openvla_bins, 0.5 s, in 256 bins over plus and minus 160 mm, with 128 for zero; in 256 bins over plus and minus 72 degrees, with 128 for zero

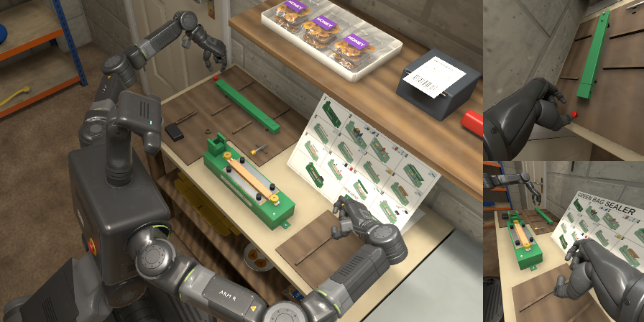R 244 162 1232, -46 36 81, 17 -86 48, 21, tips 16 22 106, 17 72 108, 6 43 74, -10 40 66, -22 39 59. L -97 -355 1759, 0 64 77, -100 -7 7, 13, tips 15 -27 125, 15 -67 125, 6 -44 74, -10 -40 66, -21 -39 59. Base. Camera 2000, 0 -63 -77

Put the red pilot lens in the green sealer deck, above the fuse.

128 128 128 128 128 128 54 128 128 128 128 128 128 128 128 128 128 128 128 128 128 128 127 133 143 128 127 127 36 128 128 128 128 128 128 128 128 128 128 128 128 128 128 128 128 128 128
